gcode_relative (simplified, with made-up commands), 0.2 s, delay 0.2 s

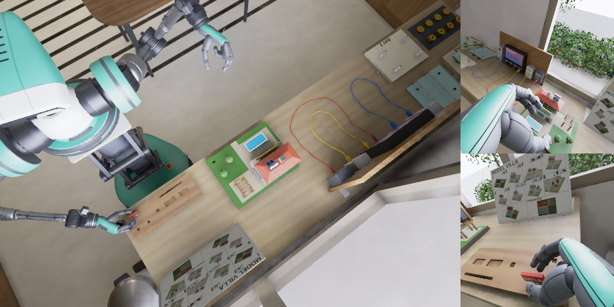R 364 -82 53, -1 82 -57, 100 1 0, 24, tips 15 27 124, 23 66 125, 6 66 125, -10 40 66, -21 39 59. L 180 522 445, 58 -49 -65, -64 -77 0, 44, tips 15 -17 125, 24 -77 126, 6 -76 125, -10 -40 66, -21 -39 59. Base. Camera 639 253 1261, -21 15 -97, 58 82 1

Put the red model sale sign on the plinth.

T1 G91 G1 X-0.4 Y0.5 Z-0.2 A0.0 B0.0 C0.0 S23.4
T1 M100 (thumb) -0.1 1.6 0.0
T1 M100 (index) 0.0 -1.6 0.0
T1 M100 (middle) 0.0 -1.6 0.0
T2 G91 G1 X0.0 Y0.0 Z0.0 A0.0 B0.0 C0.0 S44.4
